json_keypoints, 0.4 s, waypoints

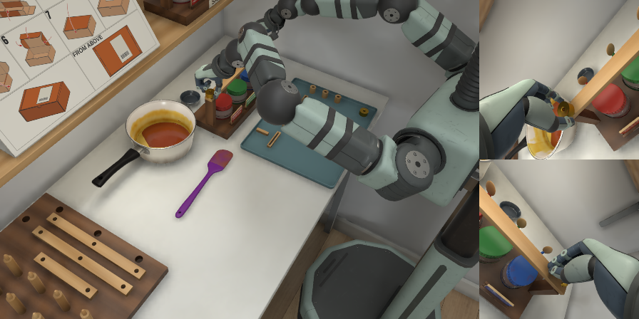R 683 -37 147, 1 -1 -100, 98 18 1, 0, tips 13 37 104, 20 41 105, 6 40 104, -8 36 47. L 638 208 148, 0 1 -100, -98 -19 0, 18, tips 10 -18 105, 13 -60 106, 6 -37 59, -8 -35 52. Base. Camera -48 888 971, 42 -50 -76, -74 -67 3
{"right": {"points": [681.5, -36.1, 266.5, 672.7, -38.9, 146.4, 692.4, -35.2, 146.6], "thumb": [13.3, 36.8, 103.6], "index": [19.9, 40.9, 105.0], "middle": [6.5, 40.5, 104.4], "ring": [-8.4, 36.4, 46.7]}, "left": {"points": [638.5, 206.3, 268.2, 619.6, 204.1, 148.2, 656.7, 211.3, 148.2], "thumb": [10.4, -18.3, 105.3], "index": [13.5, -59.9, 105.8], "middle": [5.7, -37.3, 58.7], "ring": [-8.4, -34.8, 52.4]}, "base": [0.0, 0.0, 0.000]}

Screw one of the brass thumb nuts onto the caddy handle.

{"right": {"points": [681.1, -36.7, 259.9, 671.2, -39.4, 139.9, 690.9, -35.6, 139.9], "thumb": [14.0, 48.8, 98.6], "index": [18.4, 34.7, 102.7], "middle": [4.9, 35.6, 101.5], "ring": [-8.4, 35.8, 47.1]}, "left": {"points": [638.8, 207.0, 268.3, 629.0, 205.7, 148.3, 648.6, 209.5, 148.3], "thumb": [11.0, -31.5, 103.0], "index": [13.4, -45.7, 103.6], "middle": [5.7, -37.3, 58.8], "ring": [-8.4, -34.8, 52.5]}, "base": [-0.1, 0.8, 0.001]}
